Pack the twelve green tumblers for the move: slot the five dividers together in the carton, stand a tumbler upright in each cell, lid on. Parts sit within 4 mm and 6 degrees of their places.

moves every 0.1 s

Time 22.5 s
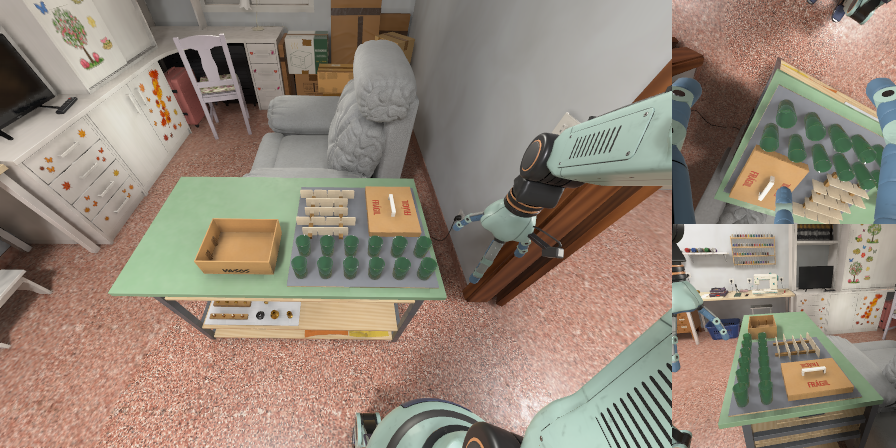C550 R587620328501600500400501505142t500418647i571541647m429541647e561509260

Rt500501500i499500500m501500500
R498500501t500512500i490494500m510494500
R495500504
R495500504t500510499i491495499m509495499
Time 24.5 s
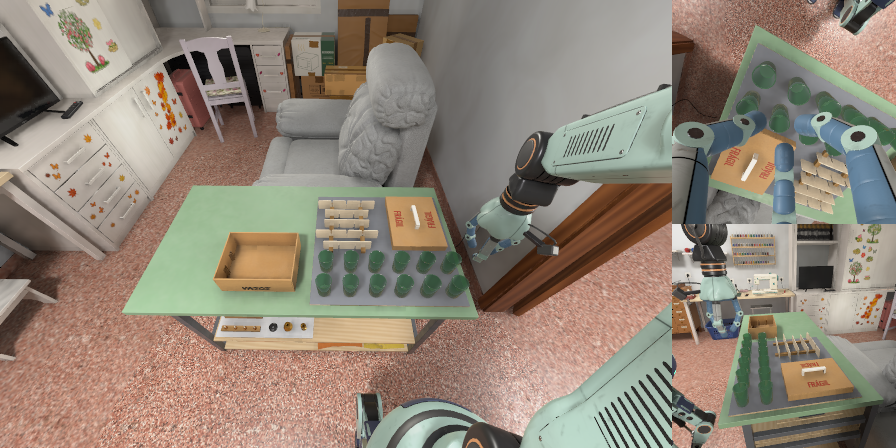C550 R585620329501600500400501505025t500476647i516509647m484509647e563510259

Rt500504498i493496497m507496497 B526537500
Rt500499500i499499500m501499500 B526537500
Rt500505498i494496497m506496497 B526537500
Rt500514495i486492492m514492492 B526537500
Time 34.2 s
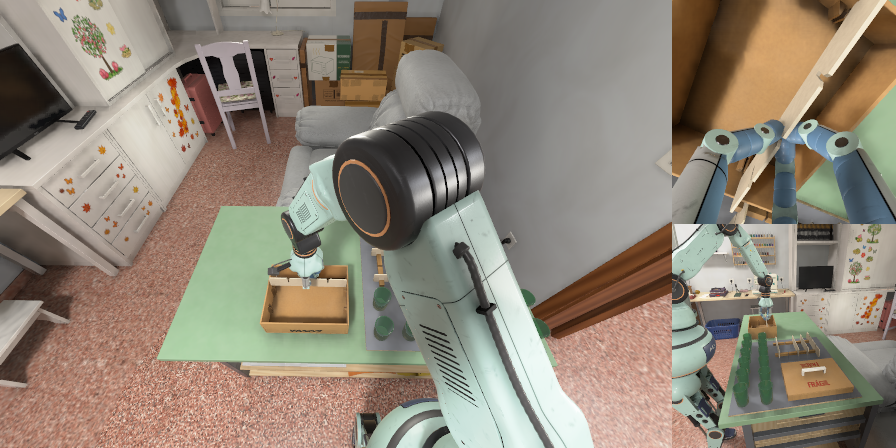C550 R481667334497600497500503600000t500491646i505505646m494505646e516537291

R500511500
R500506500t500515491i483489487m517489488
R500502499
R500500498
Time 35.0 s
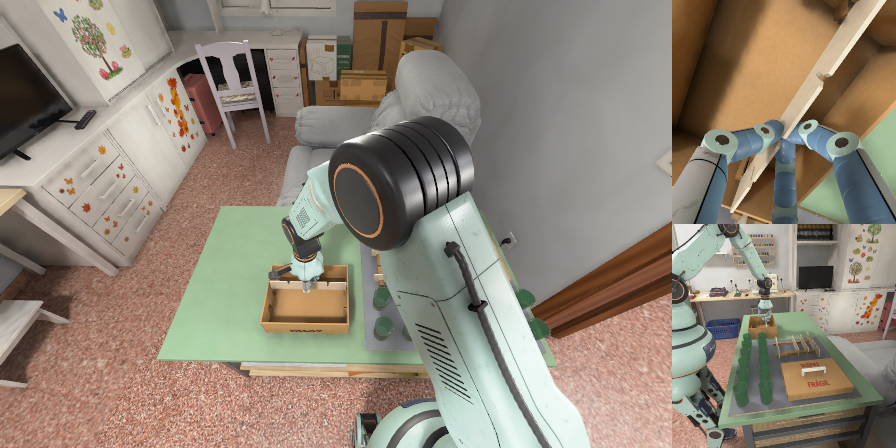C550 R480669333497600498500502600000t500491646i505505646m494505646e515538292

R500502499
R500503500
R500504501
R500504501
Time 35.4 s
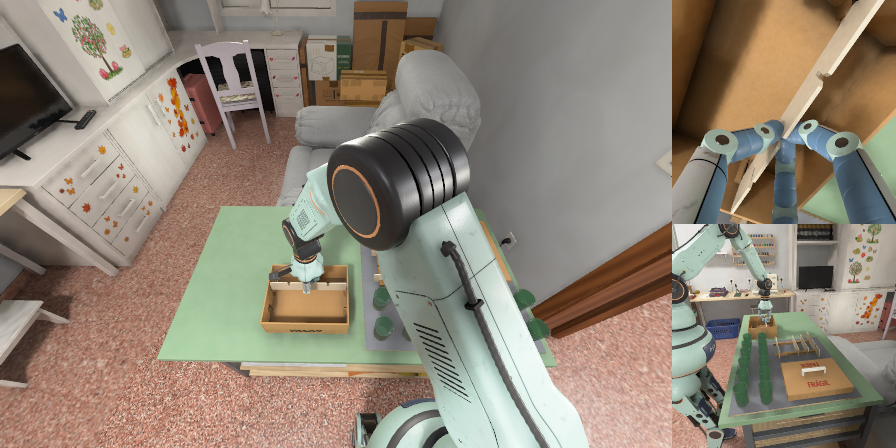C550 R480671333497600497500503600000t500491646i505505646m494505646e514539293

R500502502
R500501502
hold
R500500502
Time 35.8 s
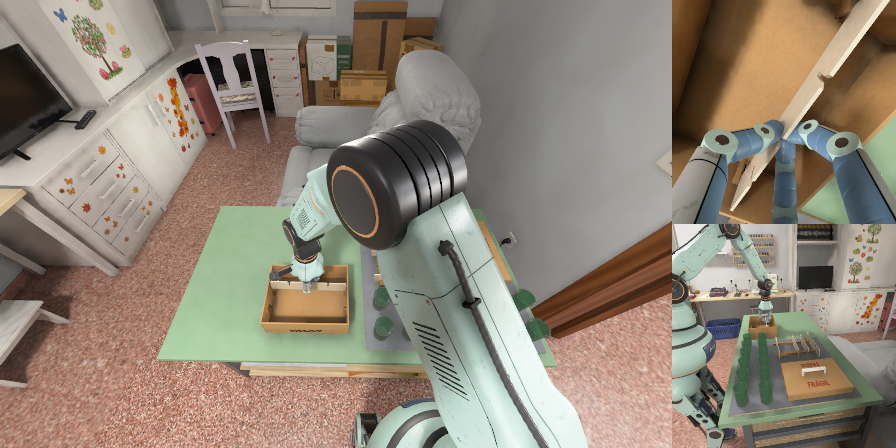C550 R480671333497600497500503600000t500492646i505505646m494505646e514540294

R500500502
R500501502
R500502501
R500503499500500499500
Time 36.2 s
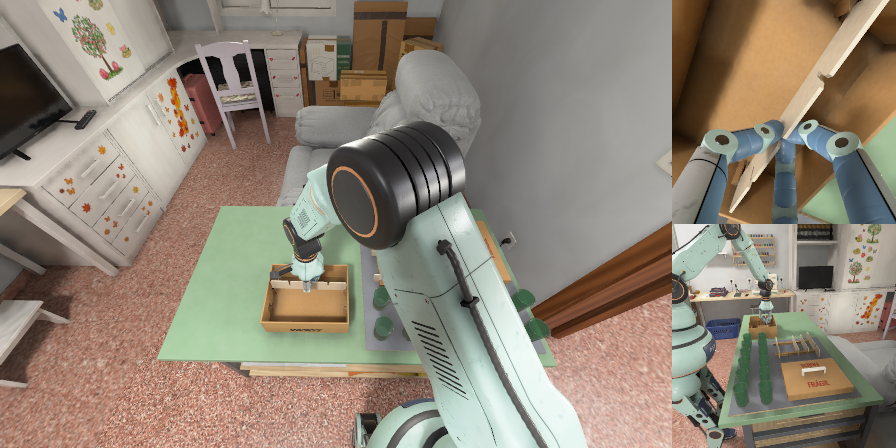C550 R480672334497600497500503600000t500491646i505505646m494505646e514540294

R499503498500500498500
R499503498500500498500
hold
hold
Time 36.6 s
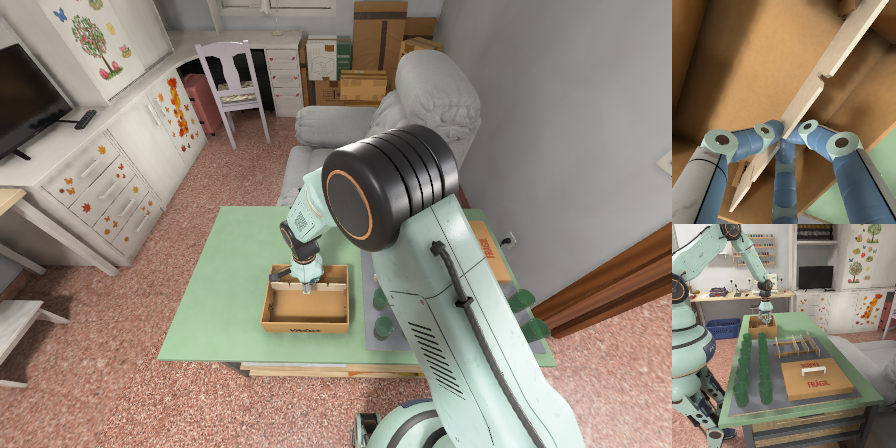C550 R480673333499600497500503600000t500492646i505505646m494505646e513541294

hold
R499504500499500499500
R499509500
R500513500499500499500
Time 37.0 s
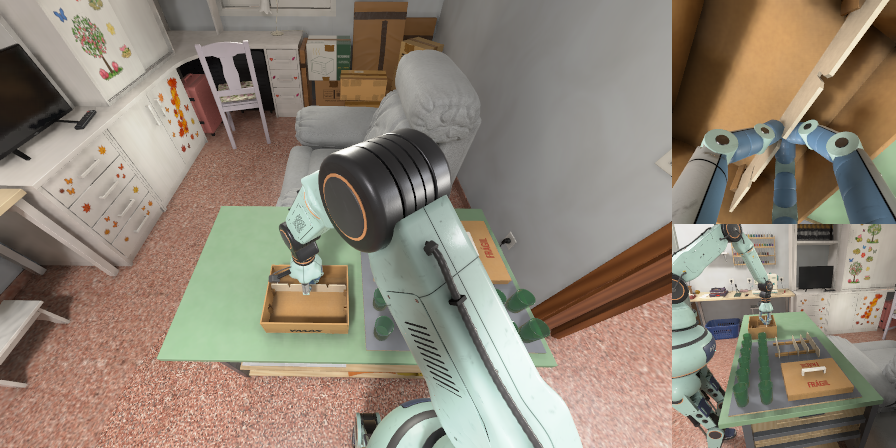C550 R480675333500600497500503600000t500492646i505505646m494505646e512543295

R500514500499500499500
R500512500
R500508500t500512494i487491491m513491491
R500504500t500504498i495497497m505497497
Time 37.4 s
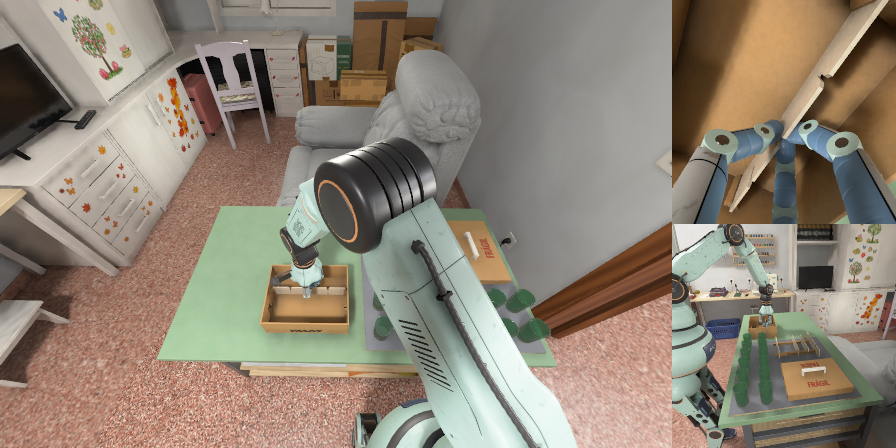C550 R480680333501600496500504600000t500491646i505505646m494505646e510546297

Rt500499500i501500500m499500500
Rt500497500i503501500m497501500
Rt500495500i504502500m496502500
Rt500493500i508503500m493503500
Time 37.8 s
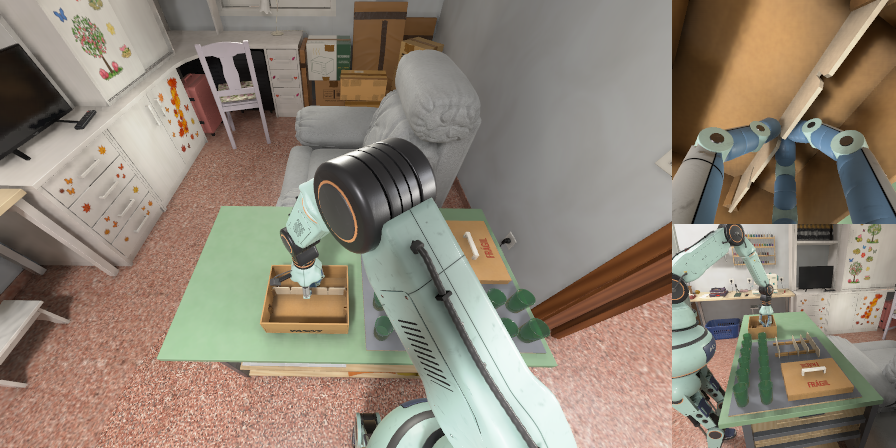C550 R480680333501600496500504600008t500487647i509507646m491507646e510546297

Ri508503501m493502501
Rt500497500i505501501m496501501
hold
hold
R500493500
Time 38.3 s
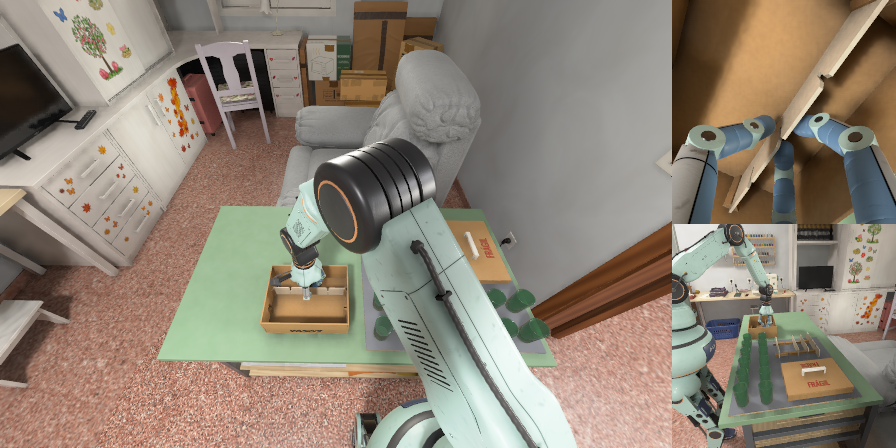C550 R480680333501600496500504600018t500483647i515509647m486508647e510547297

R500485500
R500473500
R501465500
R504465504
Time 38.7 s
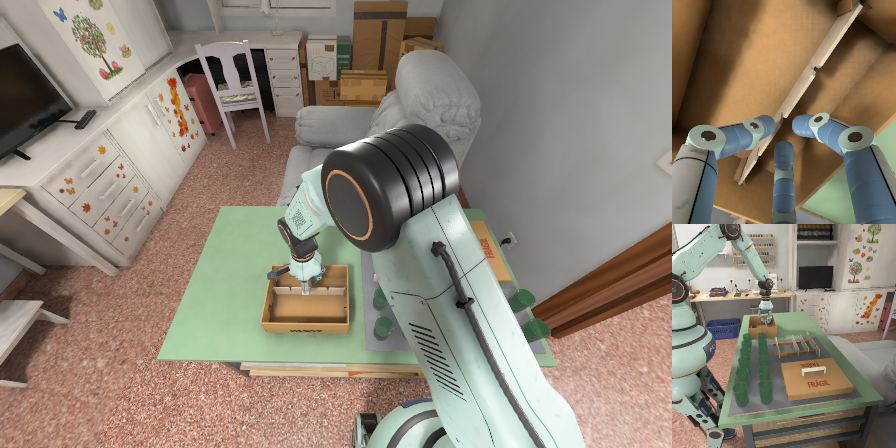C550 R480669333501600496500504600018t500483647i515509647m486508647e513539293

R510474509
R522483519
R533491529500500500500
R540496534501500500500
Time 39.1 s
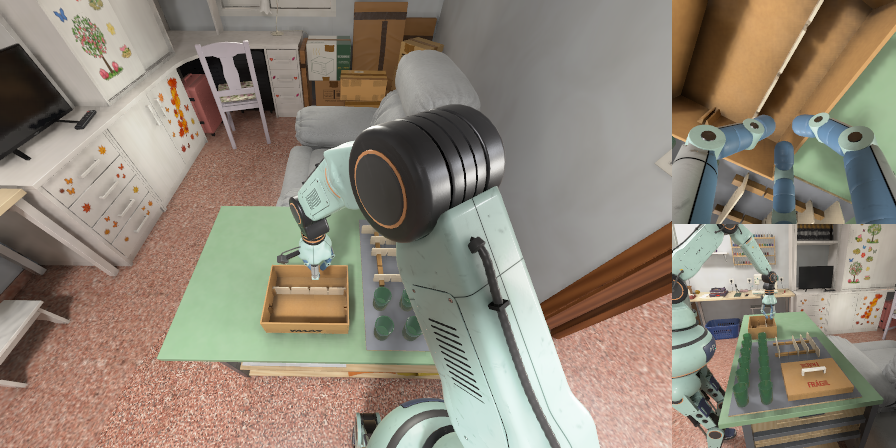C550 R489661341501600496500504600018t500483647i515509647m486508647e521536293

R542499535
R543500535501500500500
R542501534501500500500
R542500535
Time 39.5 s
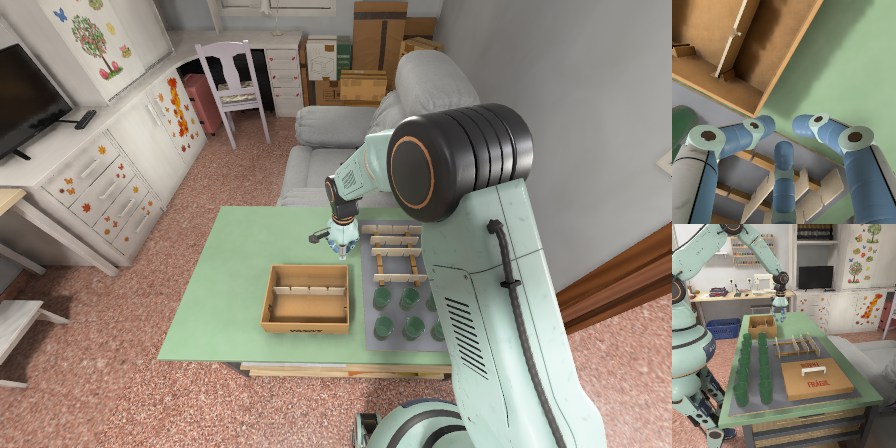C550 R508661356500600497500503600018t500483647i515509647m486508647e530538300

R542500536501500500500
R542501535
R542501535502500500500
R542500535
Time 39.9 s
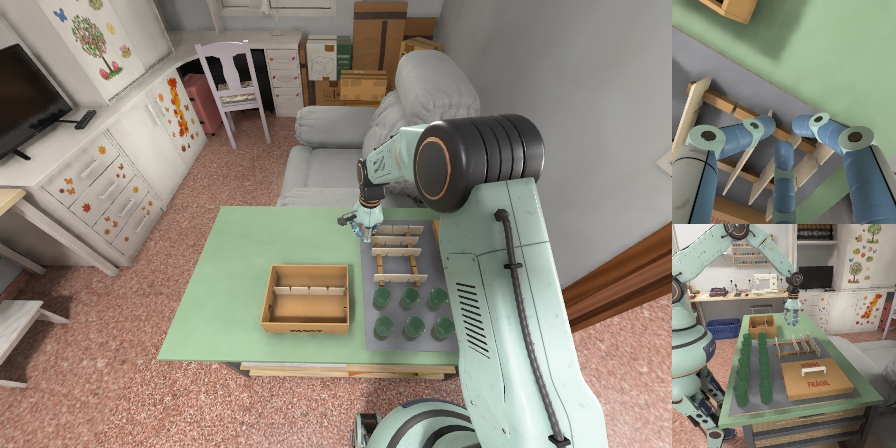C550 R527661372500600498500502600018t500483647i515509647m486508647e540544307

R542500535
R541503535502500500500
R540507534
R535515529
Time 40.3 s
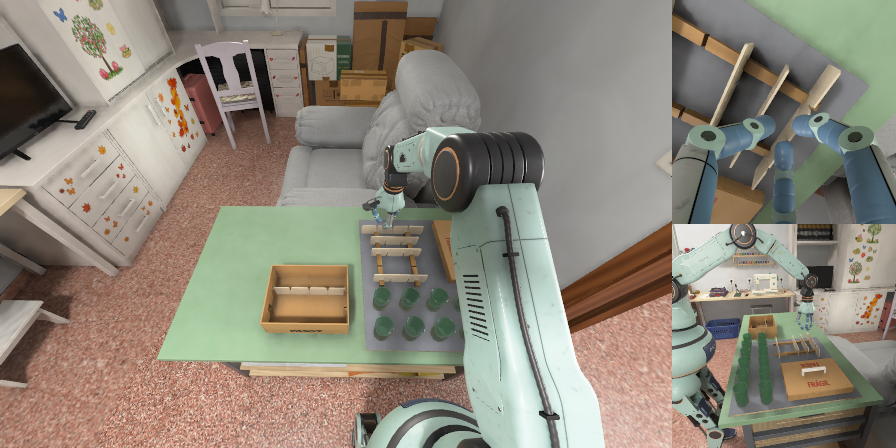C550 R545662387500600499500501600018t500483647i515509647m486508647e549554314

R529522523
R517522514
R506516506
R501508501
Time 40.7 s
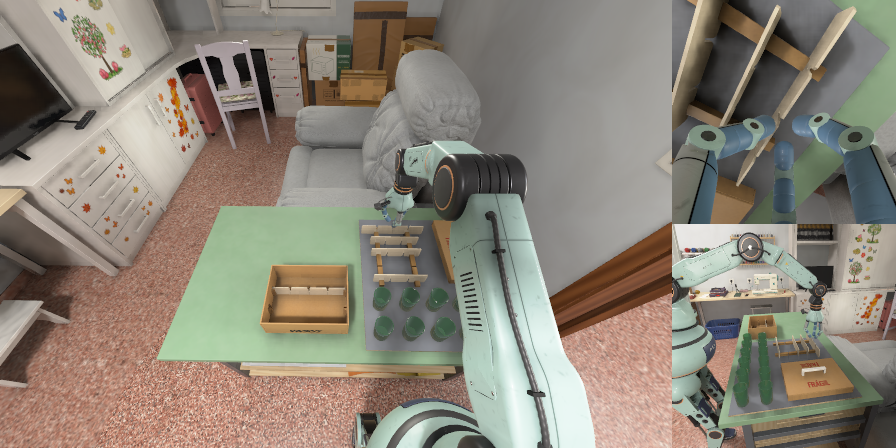C550 R553670394500600499500501600018t500483647i515509647m486508647e553564319

hold
hold
hold
R500503500
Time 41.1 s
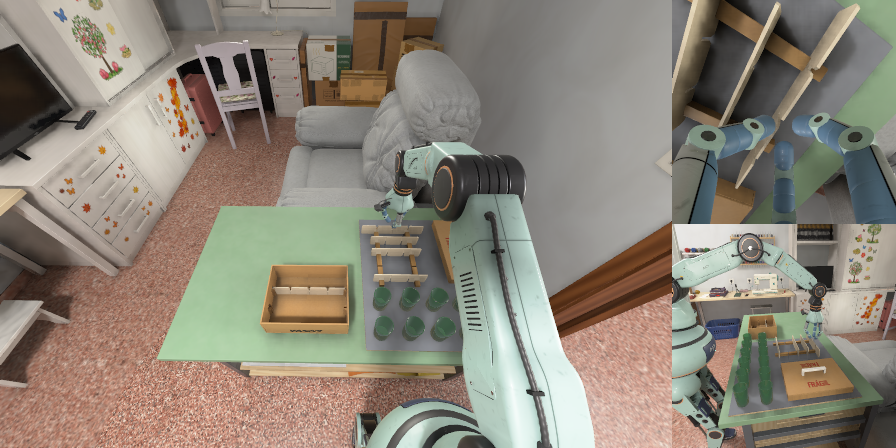C550 R553671394500600500500500600018t500483647i515509647m486508647e553564319

R501507500
R502513500
R501516500t500505500i495497500m505497500
R500514500
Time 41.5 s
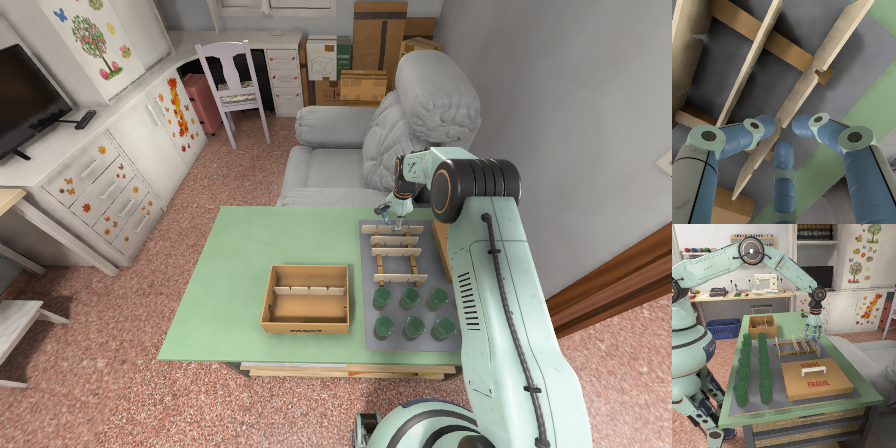C550 R554676394500600500500500600016t500484647i514508647m486508647e554568321

R500510499500501500500t500505500i495497500m505497500
Rt500505500i494497500m505497500
Rt500505500i494497500m505497500
Rt500500499i494496499m501499499
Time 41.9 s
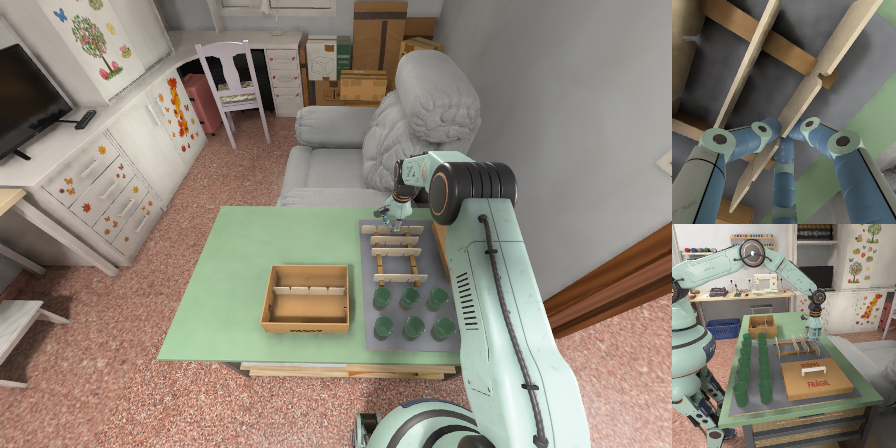C550 R554678394500600500501500600005t500489647i509505648m491505647e554569321

Rt500506497i493495495m507495495
Rt500512493i487491490m514491490
Rt500517490i483489486m519489486
Rt500516491m518489487
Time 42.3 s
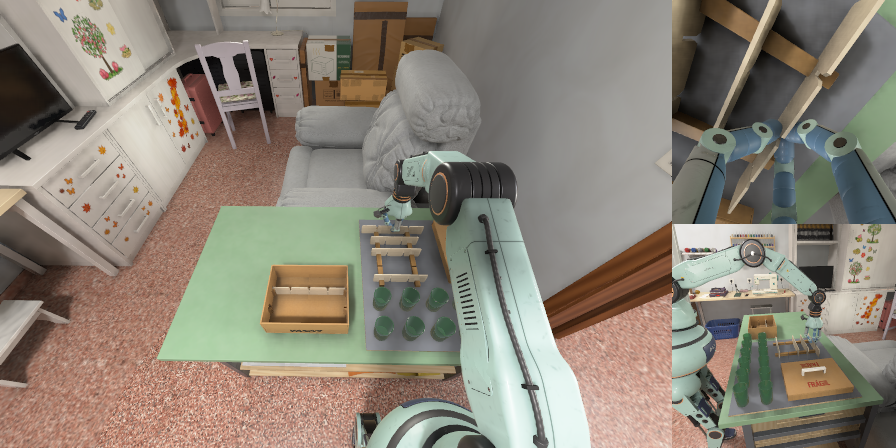C550 R554678394500600500501500600000t500490646i505504646m494504646e554569321

Ri484489488
R500499500
R500493500
R500485500
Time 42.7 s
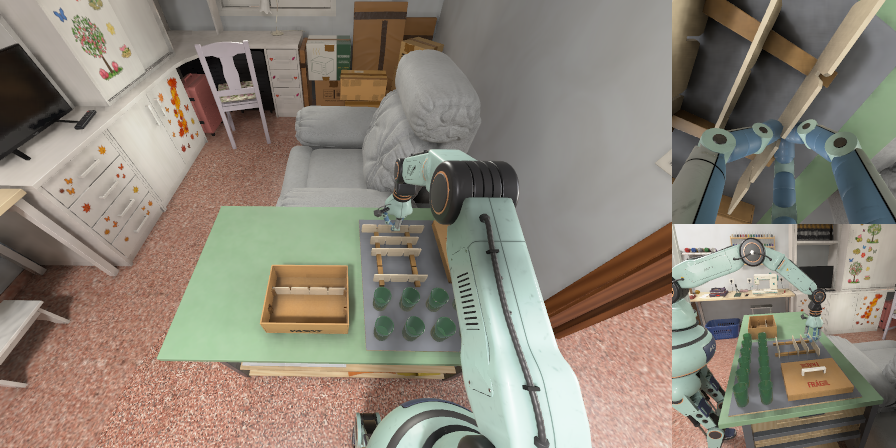C550 R554676394500600500501500600000t500490646i505504646m494504645e554568321

R500470500
R499459499
R493455493
R485461485
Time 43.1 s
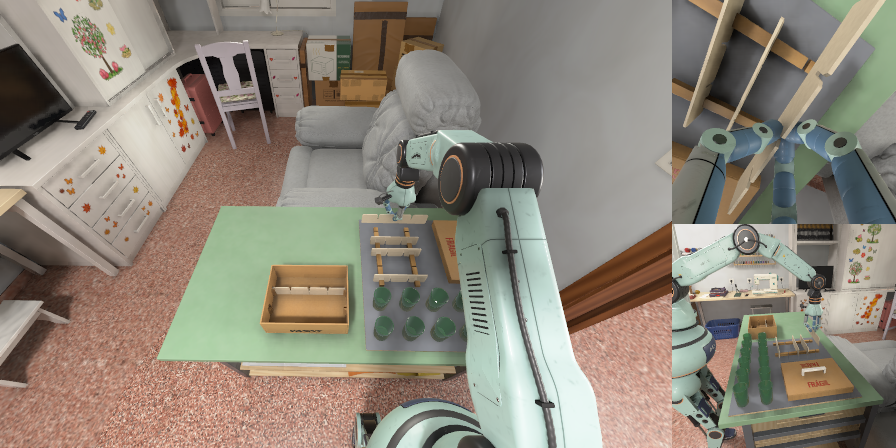C550 R553662392500600500501500600000t500490646i505504646m494504645e553557316

R474474474i485488488
R465488464
R460496460
R460499460
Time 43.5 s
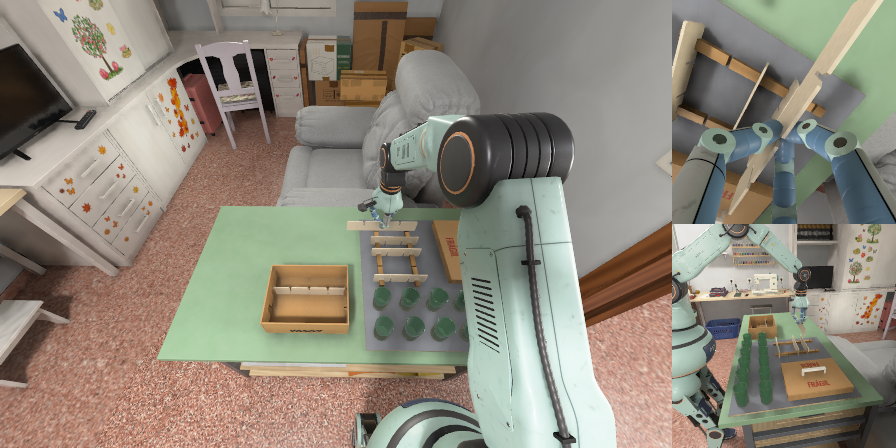C550 R536654376500600500501500600000t500490646i505504646m494504645e546543307

R461500461
R461500460
R461500460
R460500460
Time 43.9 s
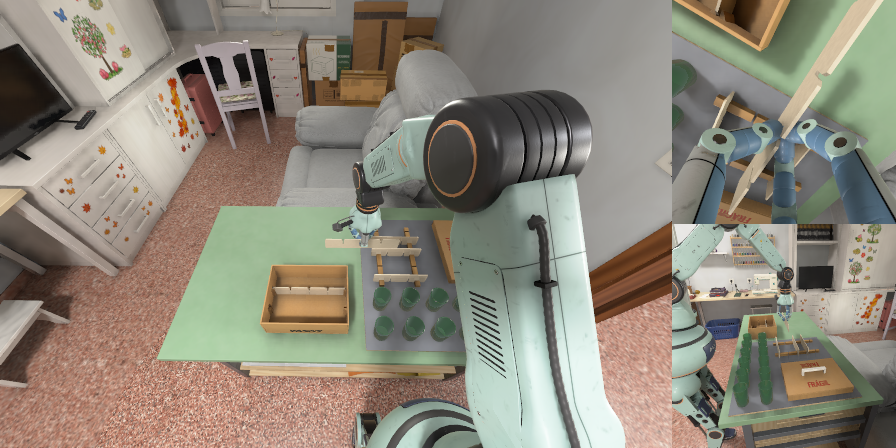C550 R519654359500600501501499600000t500490646i505504646m494504645e538534298

R461500461
R461500460t500515492i483490487
R461500460499499500500
R460500460
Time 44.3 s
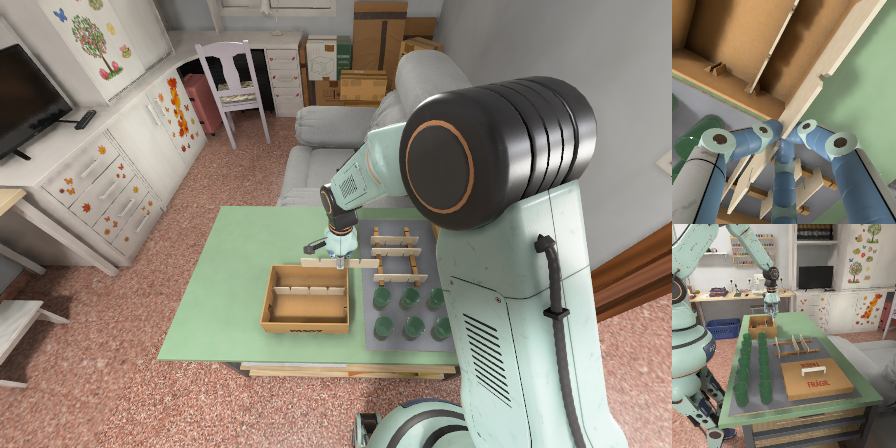C550 R502655341500600500500500600000t500490646i505504646m494504645e530529290

R461500460
R462501461
R464503463
R467504467
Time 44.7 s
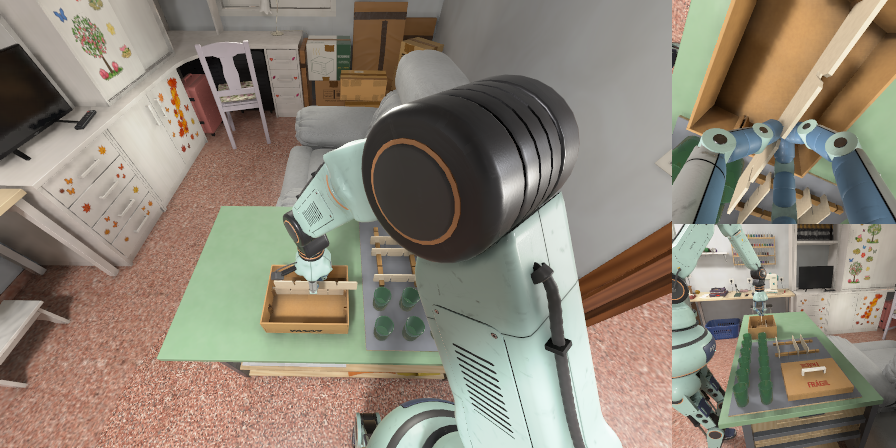C550 R485655324500600500500500600000t500490646i505504646m494504645e521526282

R477506477
R488507488
R495504495
hold
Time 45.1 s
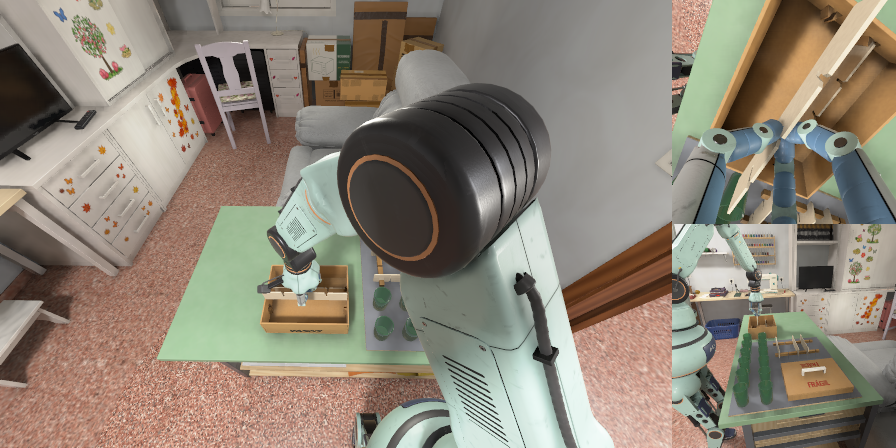C550 R480657319500600500500500600000t500490646i505504646m494504645e517527280

hold
hold
R501504501499500501500
R501508501498500503500
R501516501498500503500
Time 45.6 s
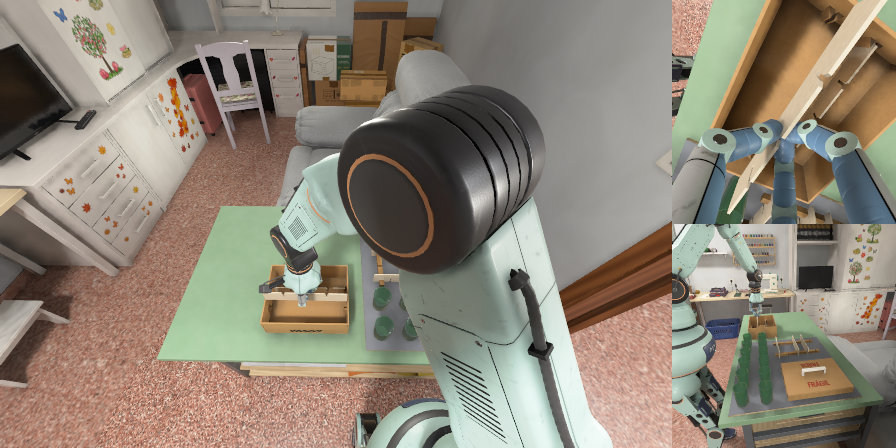C550 R480659319498600498500502600000t500490646i505504646m494504645e517528282

R501522500499500502500
R501522500499500501500
R500518500
R500511501
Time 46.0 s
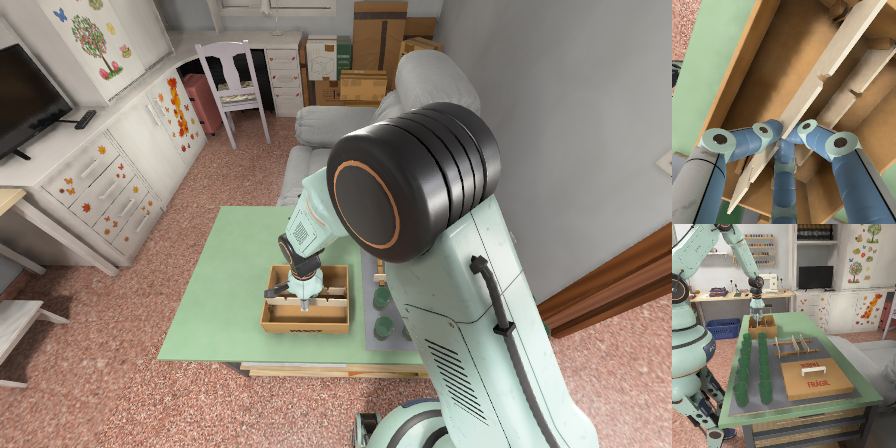C550 R480667319496600497500503600000t500490646i505504646m494504645e514533286

R500505500
hold
R500501498
R500500498
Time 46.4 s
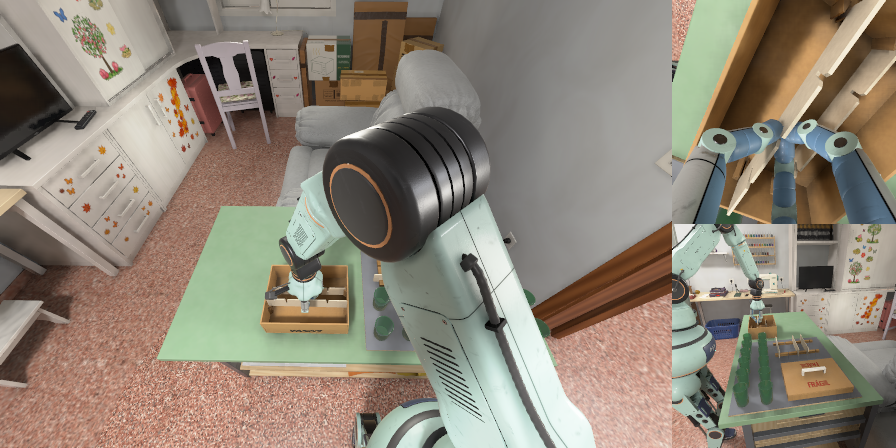C550 R480670319496600497500503600000t500490646i505504646m494504645e514534287

R500500498
R500500498
hold
R500502499
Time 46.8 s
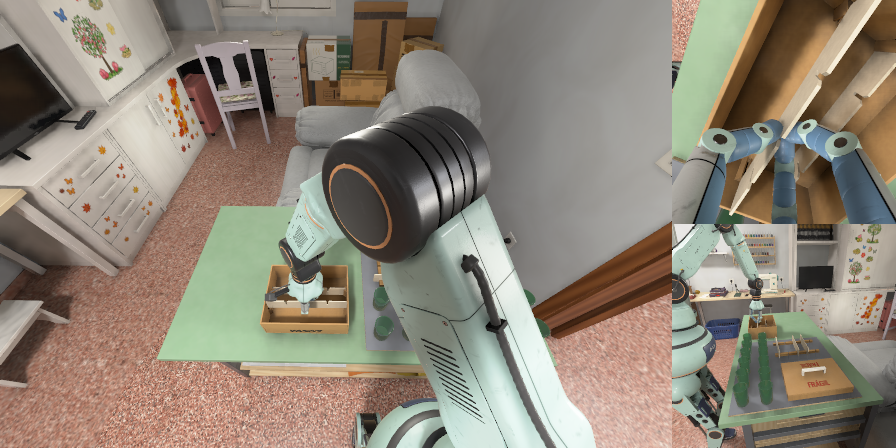C550 R480670318496600497500503600000t500491646i505504646m494504645e514533287

R500504500
R500505501
R500504502
hold
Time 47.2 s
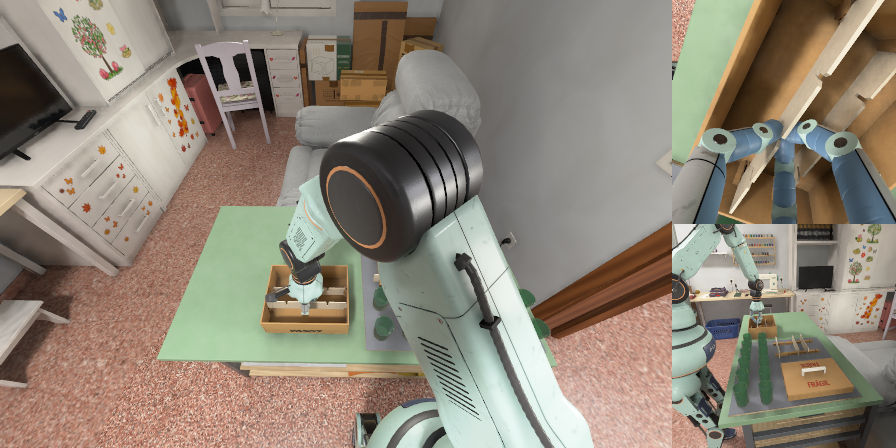C550 R480671319496600497500503600000t500491646i505504646m494504645e513535288

R500501501
R500500502
R500500502
R500500502
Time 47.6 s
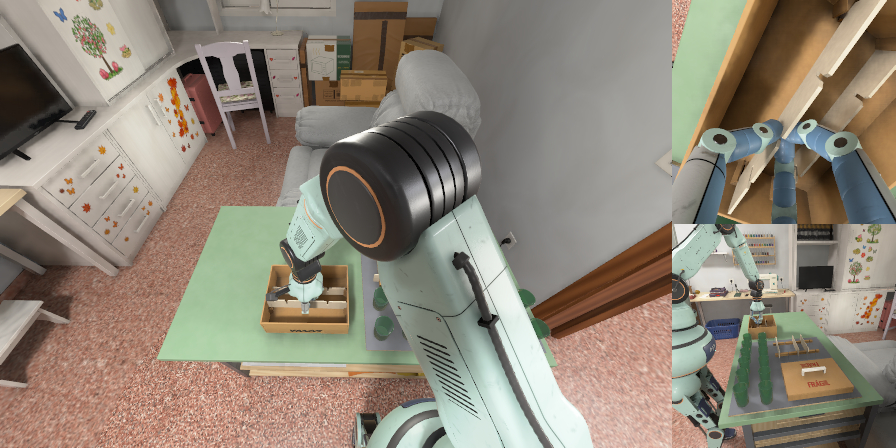C550 R480672319496600497500503600000t500491646i505504646m494504645e513535288

R500501501
R500502500
R500503499500500499500
R499503498500500498500
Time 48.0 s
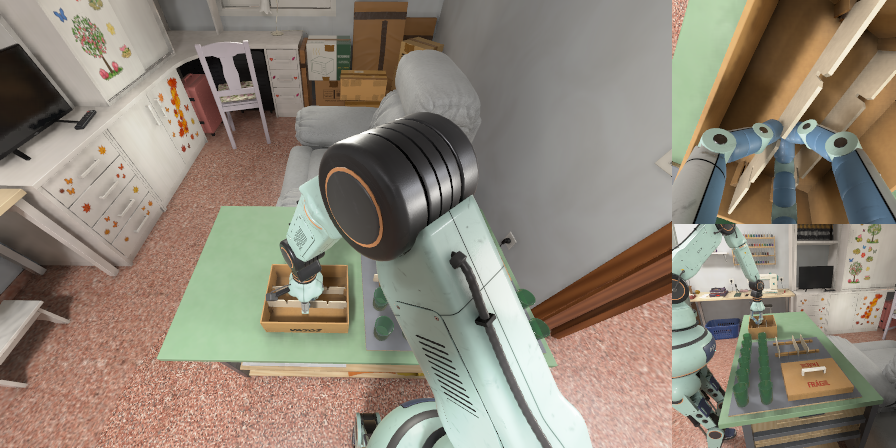C550 R480672320496600497500503600000t500491646i505504646m494504645e513536288

R499503498
R499502499500500499500
hold
hold
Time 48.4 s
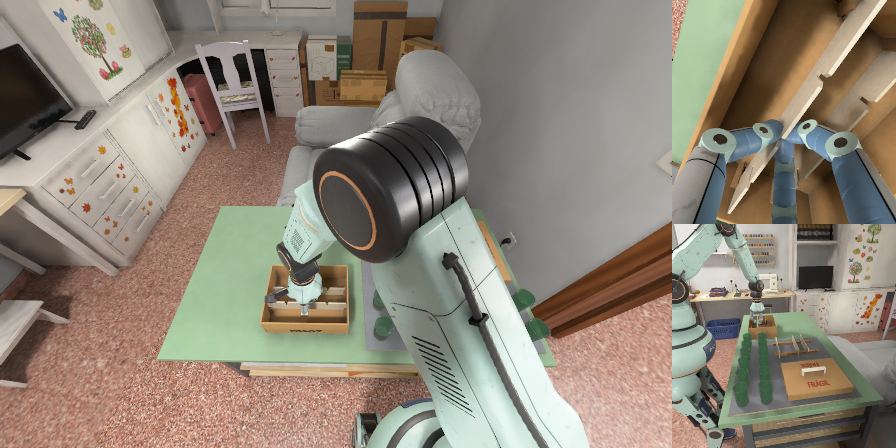C550 R480673319498600497500503600000t500491646i505504646m494504645e512536288

R500504501
R500509500
R500512500500500499500
R499513500
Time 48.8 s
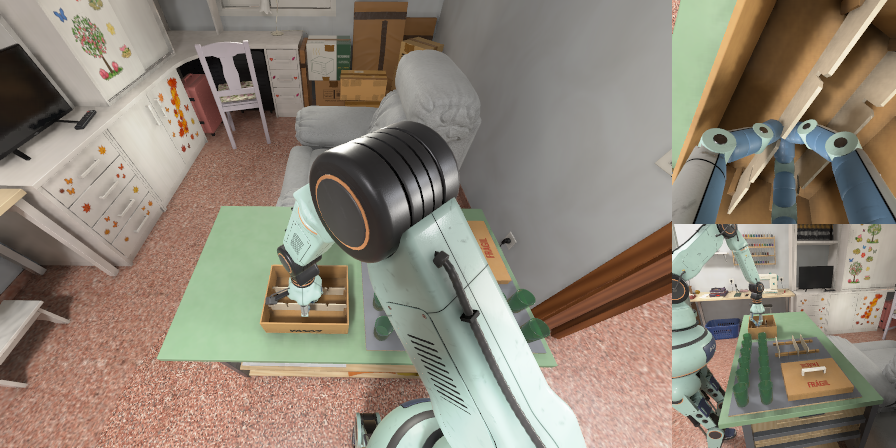C550 R480676319499600497500503600000t500491646i505504646m494504645e510539290

R499511500
R500508500t500511494i487492491m513492491
R500504500t500504498i495497497m505497497
Rt500499500i501500500m499500500
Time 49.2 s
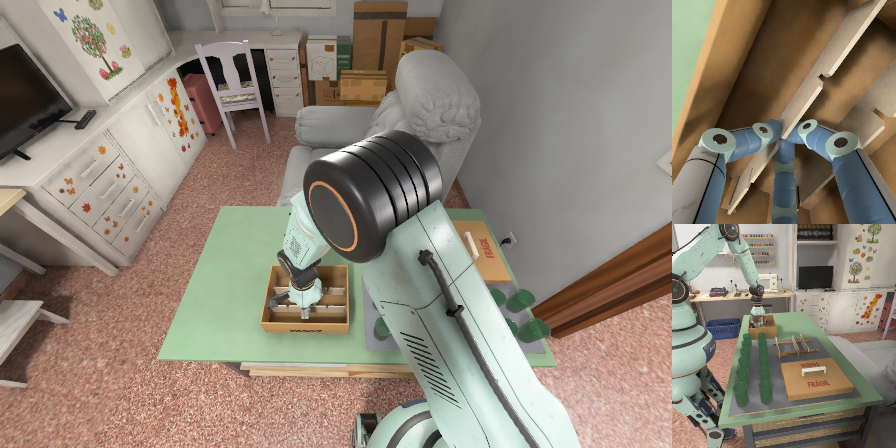C550 R480680319499600497500503600000t500490646i506504646m494504646e509541291

Rt500497500i503501500m497501500
R500501500t500495500i504502500m496502500
Rt500493500i507503500m494503500
Rt500495500i507503500m494503500
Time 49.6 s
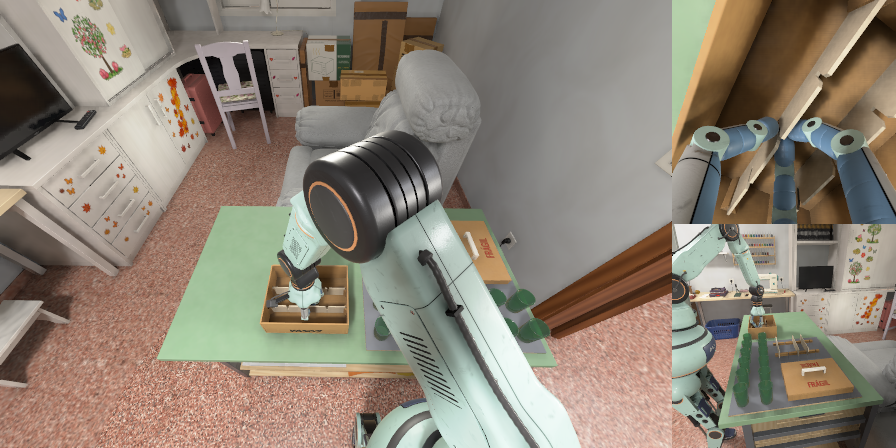C550 R480680319499600497500503600008t500486646i509506646m491506646e509541291

Rt500498500m496502501
hold
Rt500501500
Rm499500500
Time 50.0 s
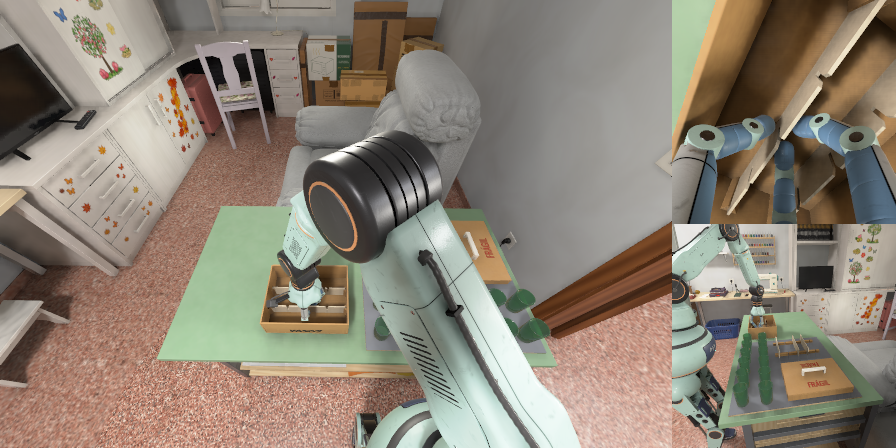C550 R480680319499600497500503600018t500482646i514509646m486509647e509541291

hold
hold
hold
hold
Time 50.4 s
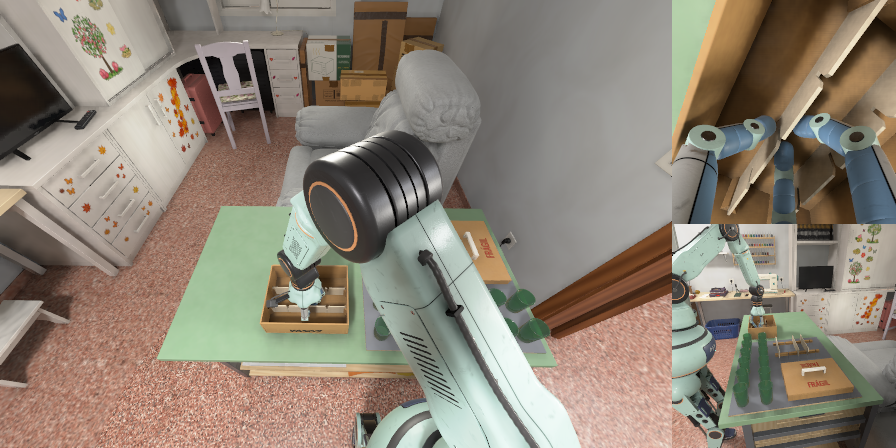C550 R480680319499600497500503600018t500483646i515509646m485508646e509541291

hold
hold
hold
hold
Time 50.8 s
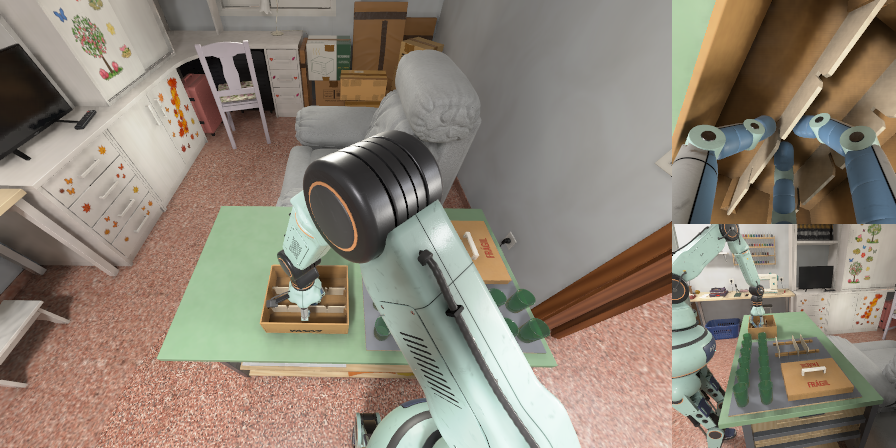C550 R480680319499600497500503600018t500483646i515509646m485509646e509541291

hold
hold
R500499500
R500494500
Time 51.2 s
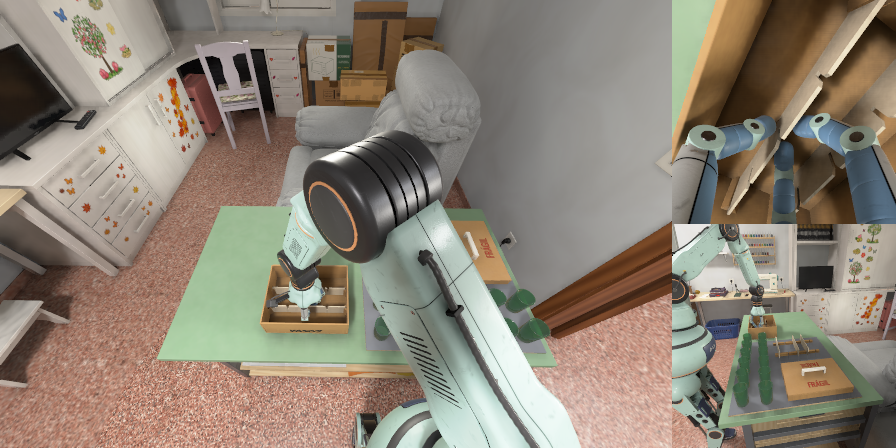C550 R480680319499600497500503600018t500483646i515509646m485509646e509541291

R500487500
R500475500
R501466500
R504466501
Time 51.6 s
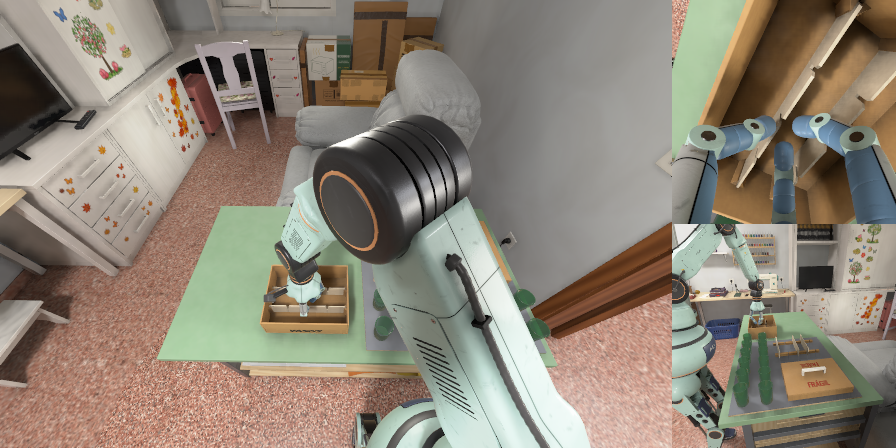C550 R480672319499600497500503600018t500483646i515509646m485509646e513534287

R509472503
R523481508
R537489513
R545496516
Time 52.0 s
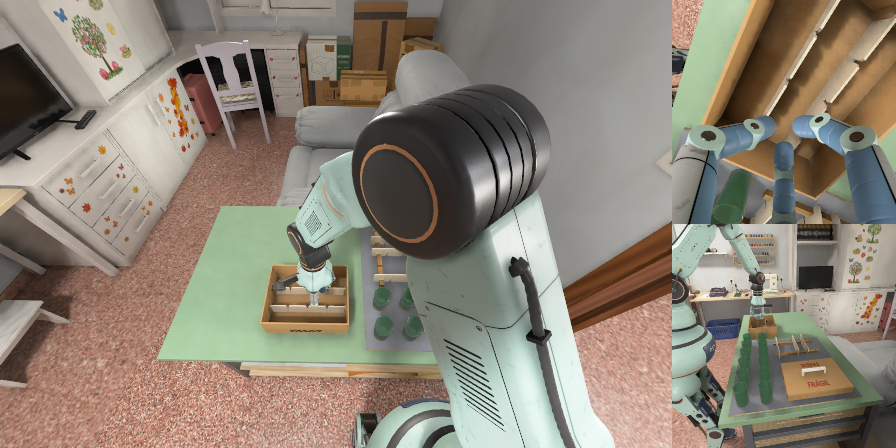C550 R490661322499600497500503600018t500483646i515509646m485508646e521528285

R549499517501500499500
R550500517
R550500517
R549500517501500500500
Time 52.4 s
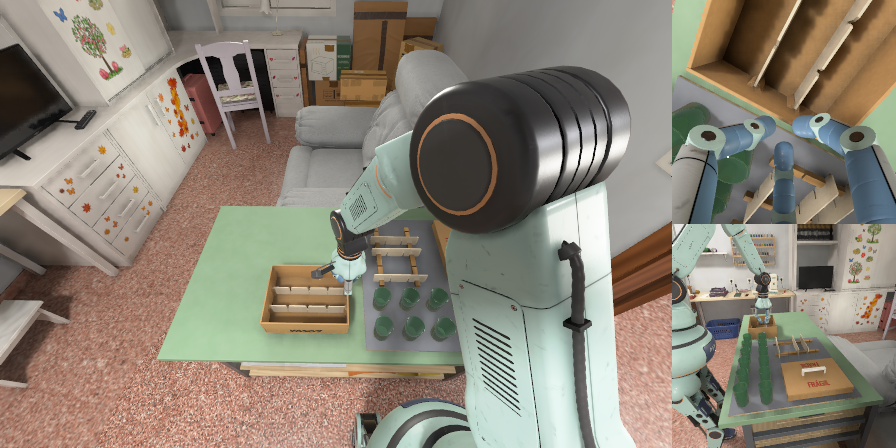C550 R509661329499600497500503600018t500483646i515509646m485509646e532526288

R550500517
R550500516501501499500
R550501517
R549503517501500499500
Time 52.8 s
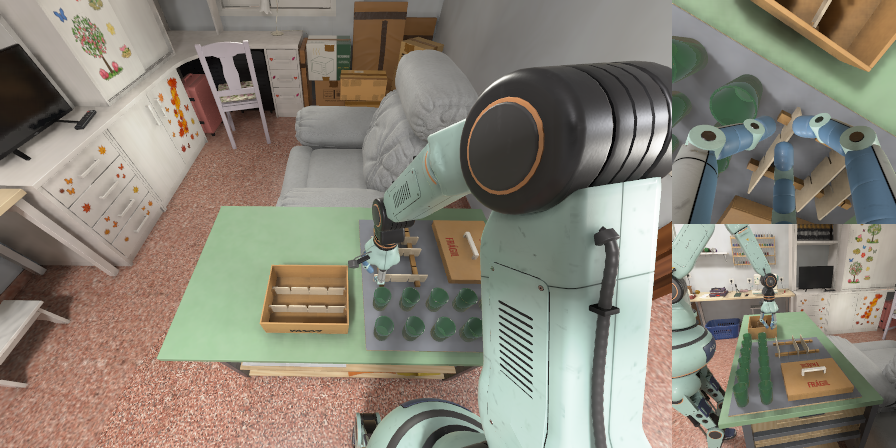C550 R533661337499600499501501600018t500483646i515509646m485509646e544526291

R548506516502500499500
R542512514
R534518512
R520518507
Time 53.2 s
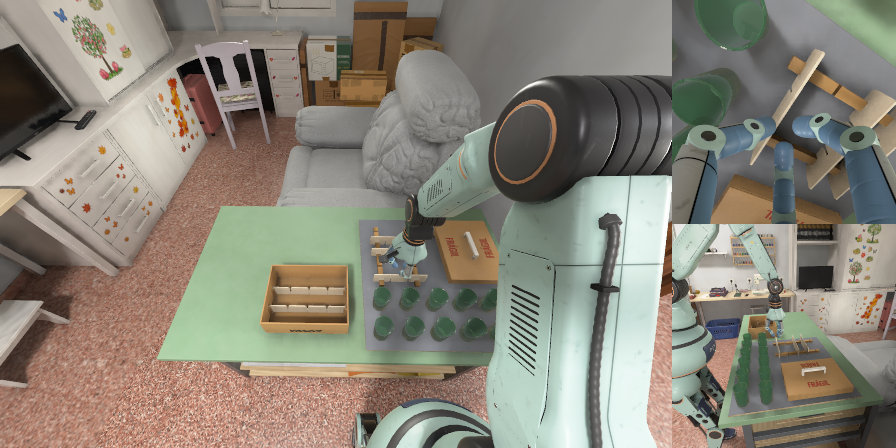C550 R551666343499600500501500600018t500483646i515509646m485509646e553530296

R508514503
R502508500
R500503500
hold
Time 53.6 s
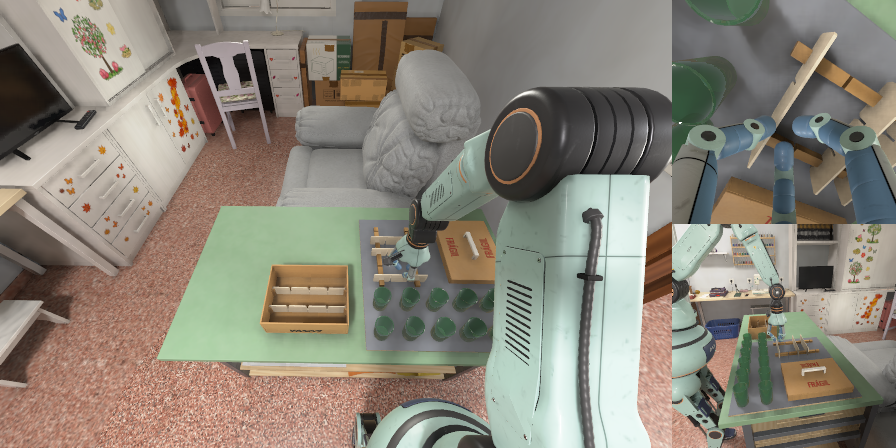C550 R554670344500600500501500600018t500483646i515509646m485509646e554533299

hold
R498502500
R497506499
R497513499
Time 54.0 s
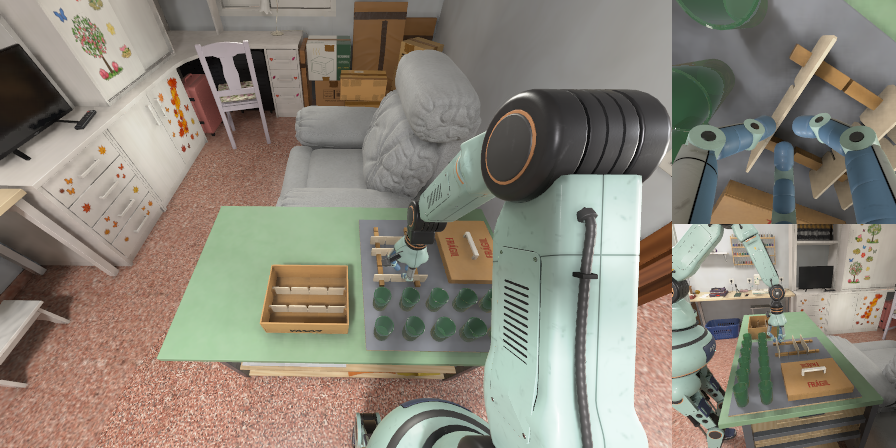C550 R553672344500600500501500600018t500483646i515509646m485509646e553534300

R498517499t500504500i497498500m504498500
R500515500
R500509500t500504500i497498500m504498500
R500505499t500504500i496498500m504497500
